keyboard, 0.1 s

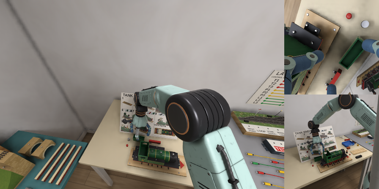R -21 605 342, -8 94 -33, 22 34 91, 79, tips 0 -23 147, 52 30 146, -52 30 146. Base. Camera 716, 0 63 78, 100 0 0

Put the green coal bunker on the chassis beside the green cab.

> a2 f10 w2 x1
